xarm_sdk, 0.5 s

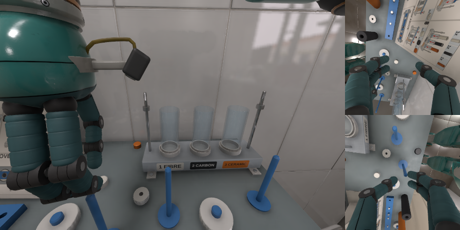R 318 93 957, -5 -2 -100, -98 -19 5, 21, tips 0 -19 146, 12 18 147, -12 19 147. L 435 269 1042, 0 0 -100, 98 19 0, 56, tips 0 37 145, 12 -36 147, -12 -35 146. Base. Camera 201 -4 1076, 92 -4 -39, -5 -100 0
right.set_servo_cartesian([317.7, 92.8, 957.4, 177.0, -0.3, -79.0])
right.set_gripper_position(140)
right.move_thumb(0.0, -19.2, 145.6)
right.move_index(11.5, 18.5, 146.5)
right.move_middle(-11.5, 18.7, 146.6)
left.set_servo_cartesian([434.7, 269.4, 1042.4, 179.9, 0.2, 100.9])
left.set_gripper_position(377)
left.move_thumb(0.0, 37.2, 145.4)
left.move_index(11.5, -36.1, 146.9)
left.move_middle(-11.5, -35.4, 146.3)
base.move(0.0, 0.0, 0.0)

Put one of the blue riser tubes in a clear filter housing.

right.set_servo_cartesian([310.8, 105.1, 954.6, 176.8, -0.1, -77.5])
right.set_gripper_position(150)
right.move_thumb(0.0, -19.9, 145.9)
right.move_index(11.5, 18.7, 146.7)
right.move_middle(-11.5, 19.3, 146.8)
left.set_servo_cartesian([434.6, 268.9, 1042.2, 179.9, 0.1, 101.0])
left.move_thumb(0.0, 36.9, 145.3)
left.move_index(11.5, -36.5, 146.9)
left.move_middle(-11.5, -35.8, 146.4)
base.move(0.0, 0.1, 0.0)
